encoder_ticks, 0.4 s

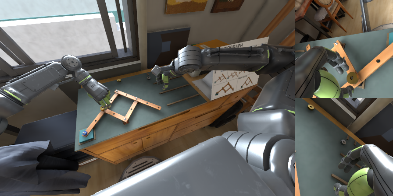R joints 116 68 -109 134 65 -73 71, 417 -239 135, 0 0 -100, 100 -1 0, 30, tips 15 24 124, 24 69 126, 6 69 125, -10 41 66, -21 39 59. L joints 86 26 -87 74 123 -92 -93, 454 81 69, 0 0 -100, 79 62 0, 32, tips 14 -24 124, 23 -71 126, 6 -71 125, -10 -40 66, -21 -39 60. Torso joints 352. Base. Head -21 51. Camera 93 -29 495, 58 -23 -78, -36 -93 0
3368,2824,804,3576,2789,1222,2858,30,15,24,124,24,69,126,6,69,125,-10,41,66,-21,39,59,3022,2343,1056,2891,3446,1002,988,32,14,-24,124,23,-71,126,6,-71,125,-10,-40,66,-21,-39,60,352,0,0,2048,1805,2628

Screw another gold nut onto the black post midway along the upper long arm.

3358,2819,803,3551,2786,1232,2847,33,15,21,124,24,72,126,6,72,125,-10,41,66,-21,39,59,3026,2363,1061,2906,3448,1012,1009,36,15,-22,124,23,-73,126,6,-72,125,-10,-40,66,-21,-39,60,352,0,0,2048,1807,2629
